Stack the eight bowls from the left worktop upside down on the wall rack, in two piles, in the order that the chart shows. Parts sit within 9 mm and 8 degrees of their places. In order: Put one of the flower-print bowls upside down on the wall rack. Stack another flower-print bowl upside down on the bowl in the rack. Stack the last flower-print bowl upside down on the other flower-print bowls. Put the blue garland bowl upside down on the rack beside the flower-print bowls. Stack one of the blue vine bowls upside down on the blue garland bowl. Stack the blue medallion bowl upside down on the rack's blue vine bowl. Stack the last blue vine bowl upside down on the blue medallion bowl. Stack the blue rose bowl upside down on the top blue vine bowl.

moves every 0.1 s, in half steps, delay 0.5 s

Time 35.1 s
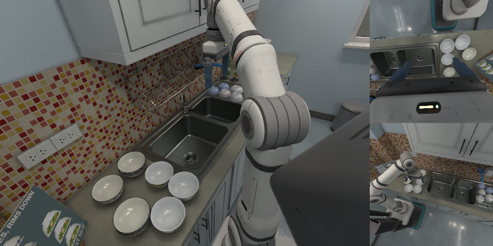C536 R525566401500600499442500418110e538550320

hold
B497500503
B491500512
B482500526
B473499543
R501500498 B464499558
R499500497 B458498571
B452497583
B448496593
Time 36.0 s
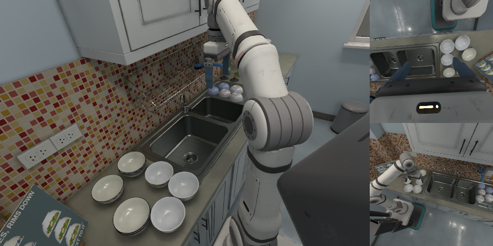C536 R527566399501600499444500417110e541550318

B447496598
B449496601
R494500498 B451493599
B455491591
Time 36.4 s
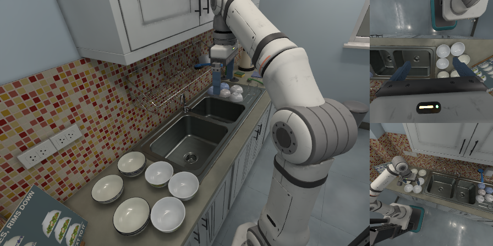C536 R529566387501600499454500411110e554550308

R505500504 B463493580
R491500496 B469491563
B474487533
R511500515 B485489515
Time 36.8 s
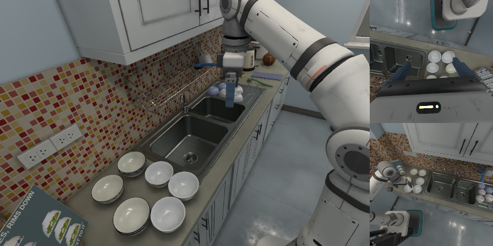C536 R532566368501600500473500404110e573550296

B494489499
R491502501 B497488489
B497488479
B496487465
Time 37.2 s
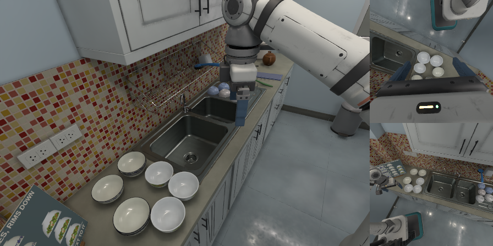C536 R533565352500600500492500400110e585550289

B496487450
R498502504 B496488436
B495488422
R502500501 B494488409
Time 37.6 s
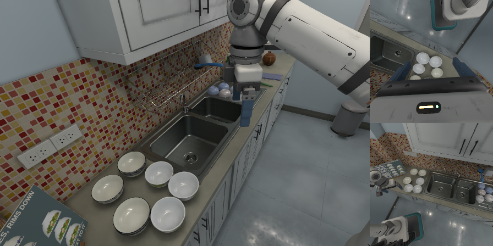C536 R534566352501600500492500400110e586550289

B494487399
R502500501 B494488390
R503500499500502500500 B494487384
R502500501 B493487382
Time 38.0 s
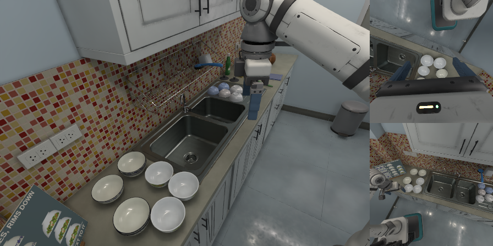C536 R543565359501600500481500402110e587550290

B493487382
B493487384
B493486390
B493487401
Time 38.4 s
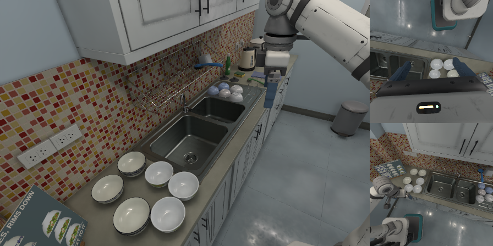C536 R561566370501600499461500408110e590550294

B493487411
R500498496 B496485424
R498502506 B497486439
R497500501500498500500 B497486455
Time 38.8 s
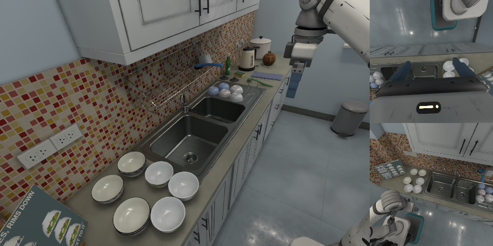C536 R583566379500600499441500420110e594550297

R498498495
hold
hold
R496500498
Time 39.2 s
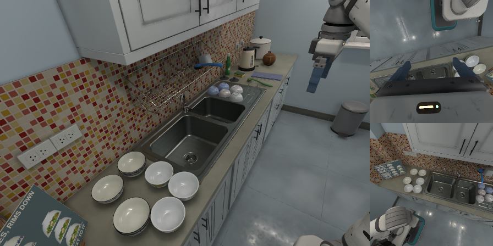C536 R600566381500600499429499430110e598550298

hold
hold
hold
hold
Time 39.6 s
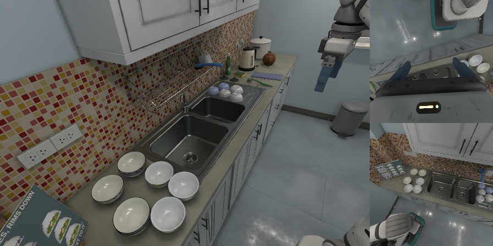C536 R604566380500600499427500432110e599550298

hold
B502500500
B509500500
B521500499
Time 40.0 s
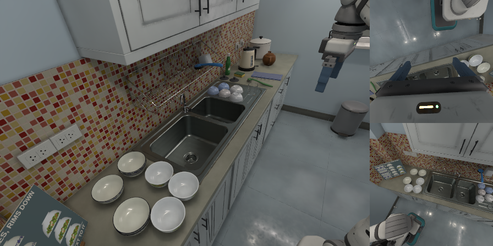C536 R604566379500600499426500432110e599550297

B531500501
B538502505
B544502504
B548502503
B550502502
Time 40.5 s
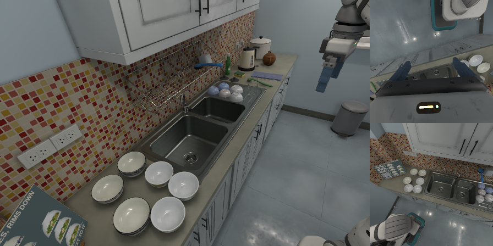C536 R604565380500600500426500433110e597550300

B551502500
B549502499
B544502498
B537502497
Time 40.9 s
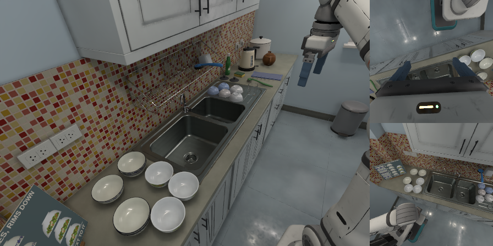C536 R593566393500600500425500433110e585550314

B530502497
B521502496
B511502496
hold
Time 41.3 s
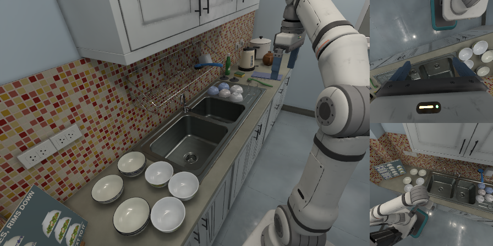C536 R579566409500600499425500433110e572550329

hold
hold
hold
hold
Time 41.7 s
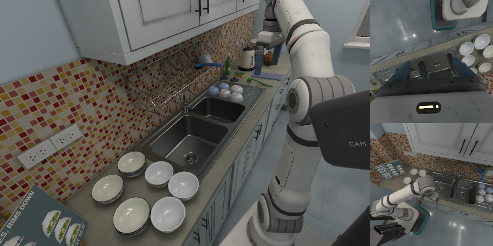C536 R571566418500600499425500433110e566550336

R490512498499506497460 B500500500
R477526499499514493460
R460542498498524488460
R451556499499532487460
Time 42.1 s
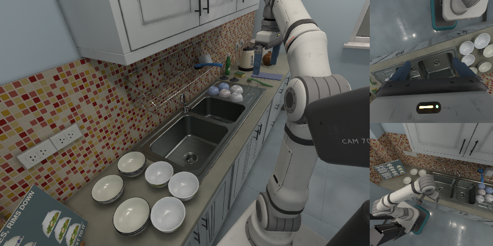C536 R571566418500600499425500433110e565550336

R440568498500540485460
R433576500503546484460
R431578499503548484460
R431576499504548484463
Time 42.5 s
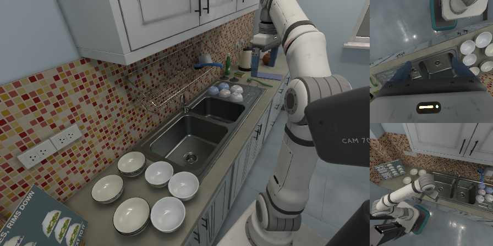C536 R568569418504600499421502439096e565550333

R430574501506548485500
R429572498507548483500
R429572498509550484500
R429572498509550484500
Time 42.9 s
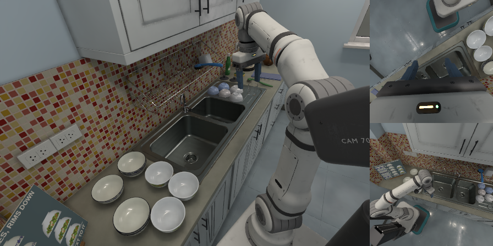C536 R555584417515599497407513465060e564550331

R430572496511552485500
R428572495512552483500
R427572493513552484500
R428572491514552482500
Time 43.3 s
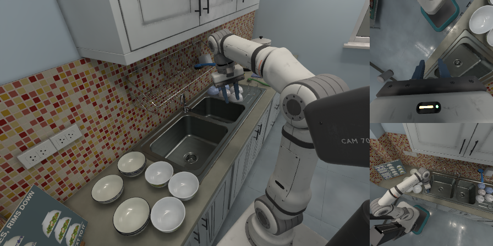C536 R540600417526596494404526500028e562550336

R429574489515554480500
R427576488516554478500
R426580486518554477500
R428584480521554476500
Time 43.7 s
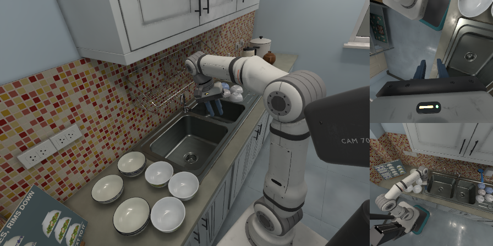C536 R525616416536593490415537537028e554552345

R431590477521554476500
R434594476522554474500
R440594477520550474500
R450592474520546474500
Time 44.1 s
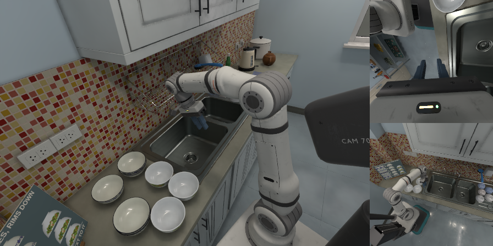C536 R510632414546588485442542570028e541557356

R464584476518536479500
R476572479513526484500
R488554482508518491500
R497538488504510495500
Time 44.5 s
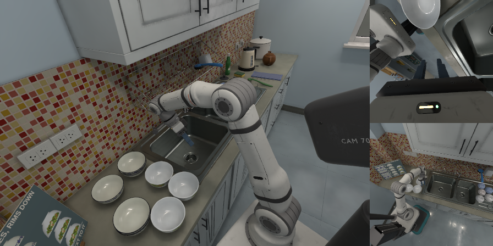C536 R495651409555581479482536591028e524566365

R503520493
hold
hold
hold
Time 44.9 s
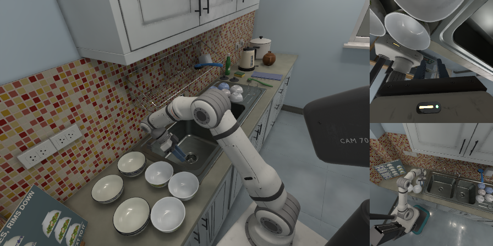C536 R488668404561575474509526596028e513575370

R501520494
R504540486
R507550483
R508548486
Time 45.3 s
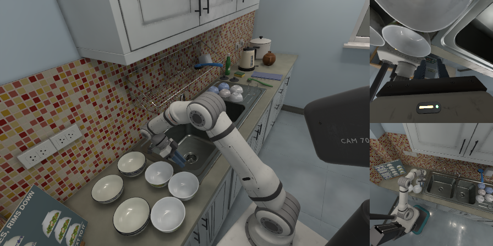C536 R488672402561574473512525596028e513576371

R509542489
R508532491
R506522492
R502514494
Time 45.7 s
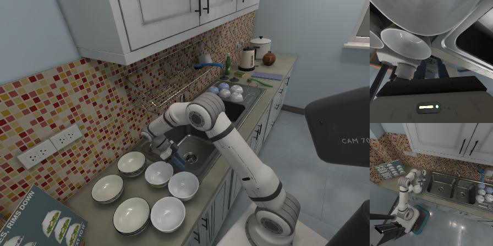C536 R489677401561574473512525596028e511577371

hold
hold
R502500501500500500472
hold
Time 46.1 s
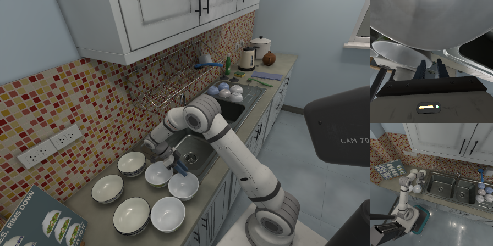C536 R491686398561574473512525596028e509579372

R500500500
hold
hold
hold
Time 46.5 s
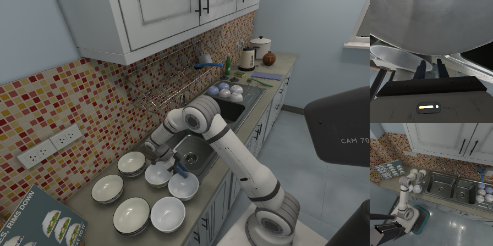C536 R491687398561574473512525596028e509579372

hold
hold
hold
hold
R500498500
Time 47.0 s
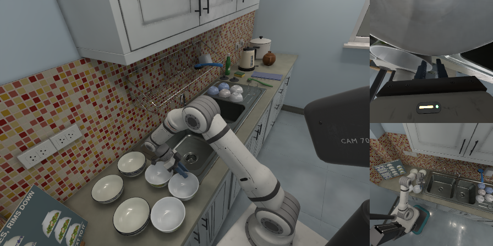C536 R491687398561574473512525596016e509579372

R500490500
R500480500
R503468499
R500460500
R500460500
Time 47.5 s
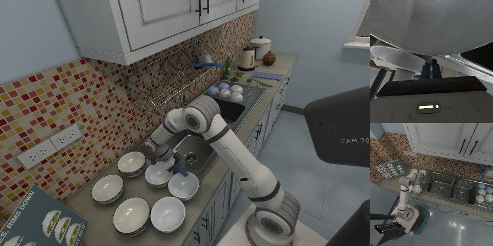C536 R491687398561574473512525596005e509579372

R500466500
R500482500
hold
hold
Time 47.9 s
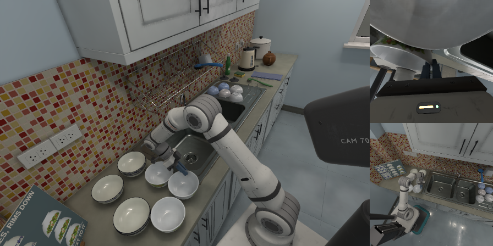C536 R491682398561574473512524596005e511577371

R505482504498502506500
R510466513495504513500
R523460527489508526500
R537468542486512538500
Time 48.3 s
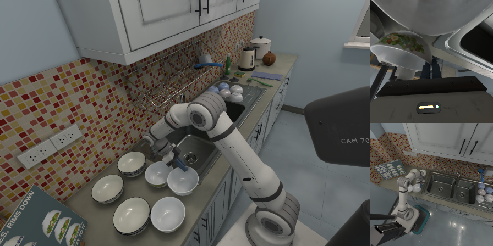C536 R491677398561574473512525596005e513575369

R549474553487514551500
R557480561492514560500
R562484570499516565500
R567488578504518562500
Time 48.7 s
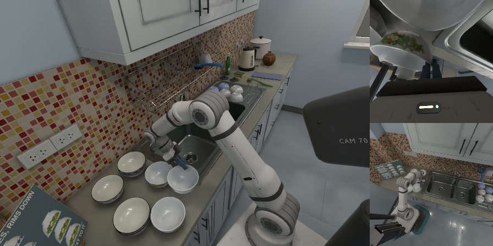C536 R492673400556577470512528595005e519571369

R573490583511518561500
R581492586518518560500
R589494588523520558500
R594498590525520554500
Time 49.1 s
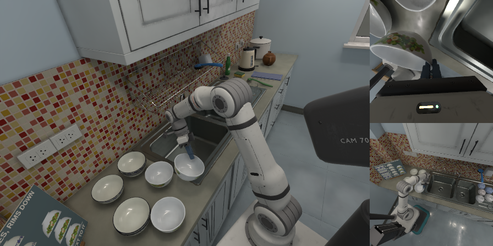C536 R502668412519590460509539592005e538563371

R599504590525520550500
R599510590525520548500
R599514590527520549500
R596518591531522550500
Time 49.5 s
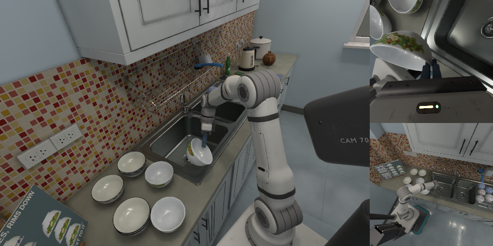C536 R518666430472591469505533594005e556561373

R596520591533522551500
R595518593535524550500
R595516593539526547500
R594514590541528546500
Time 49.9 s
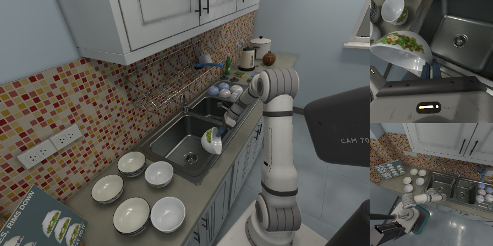C536 R539668449437577492511518598005e572565382

R594512586543530542500
R596512582544534538500
R595508577546536535500
R595504573547538533500
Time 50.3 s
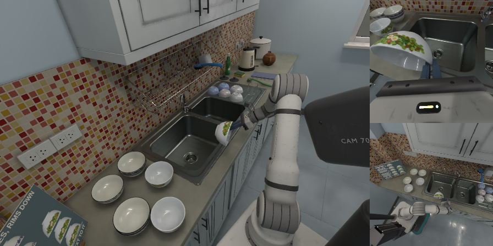C536 R560672468415548521525500597005e590579395

R595500569546540530500
R593498563547540529500
R589498555545542528500
R587498550545542528500
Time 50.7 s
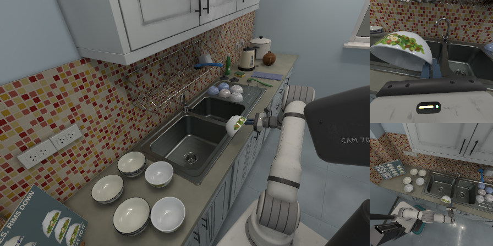C536 R581674486415511552549481585005e605598405

R580500543545542526500
R570506534545542526500
R556520526543540527500
R540532517540534524500
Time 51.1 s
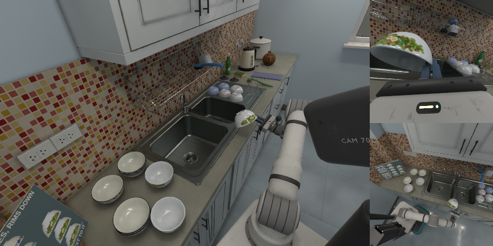C536 R602675501435474572576469557005e612617411

R518550510533526520500
R499560506524516515500
R489556506513508510500
R486542503
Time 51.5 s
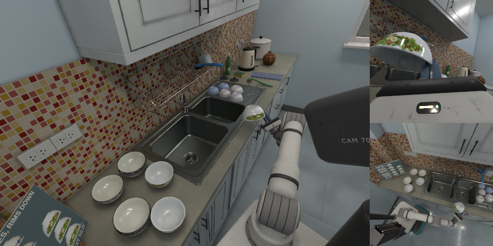C536 R620676509467441574594472520005e612639417

R488520502
hold
R497498501502500501500
hold
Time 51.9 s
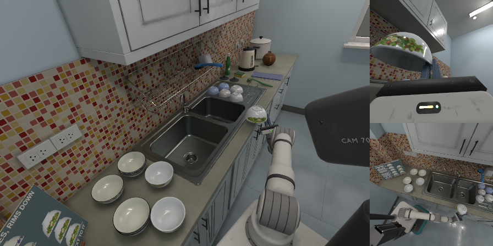C536 R625687511487424563598482498005e607662420

hold
R497508501
R495518502
R492526503502500501500
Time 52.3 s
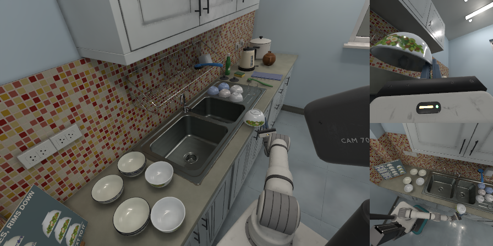C536 R623691511488423563598483497005e606665420

R492522503
R494518504
R497512503500498500517
hold
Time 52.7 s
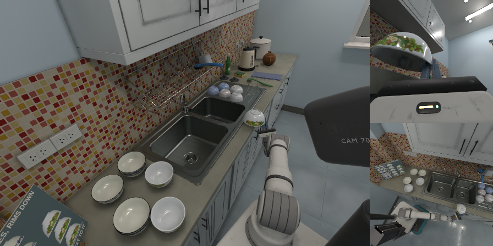C536 R623693511488423562598483497005e605668420

hold
hold
hold
hold
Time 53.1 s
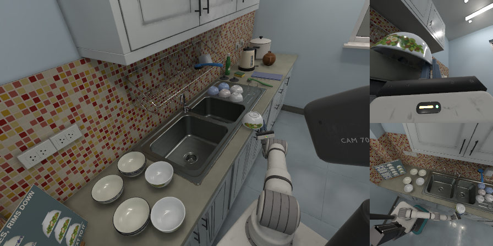C536 R622697512488422562598482497005e604674419

R501502498
R502514494
R507528490
R514542482498500499500
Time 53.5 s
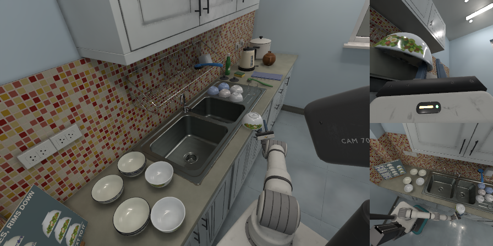C536 R622698512488422562598482497022e604674419

R527546477492498499500
R551526472479494498500
R570498469463486495500
R562464468450478494500
R538444466441474495540
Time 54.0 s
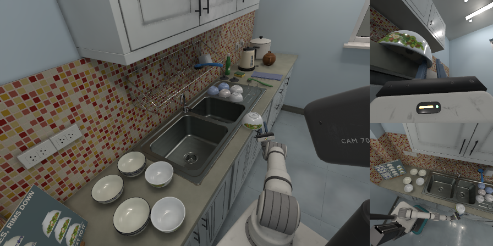C536 R623703510488423562598482498022e605679417

R503430468436472497540
R475426472436470497540
R448424478436472497540
R434426483435476494540
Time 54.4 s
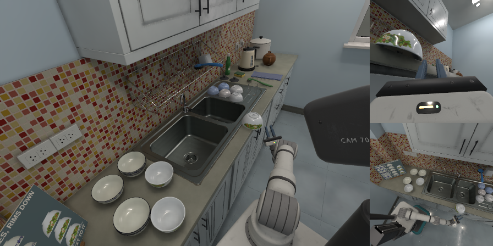C536 R635704504479440577598481511022e618663413

R424432489437482490540
R426440495441490486540
R437454506452498486500
R447466517464502487500
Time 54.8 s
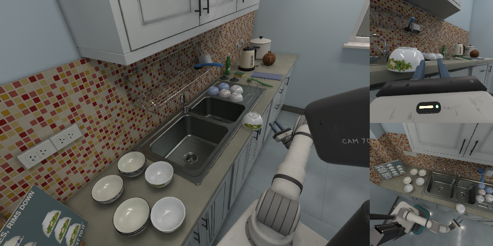C536 R631689498461480590592491537040e624622406

R461484525477502492500
R474496526489500495500
R488502517496500498500
hold
